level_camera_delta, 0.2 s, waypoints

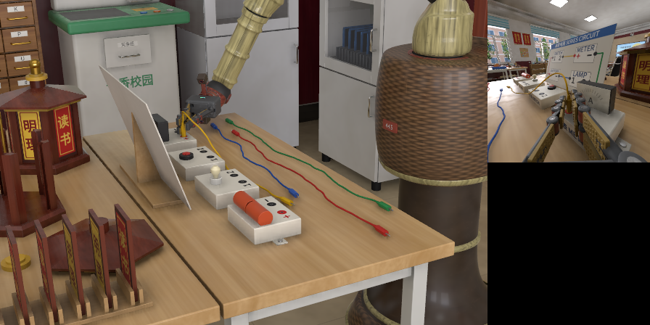R -177 562 1836, -29 7 -95, -96 -1 29, 12. Camera 1407, -1 35 94, 100 3 0

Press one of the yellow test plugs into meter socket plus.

R498501500500500500510
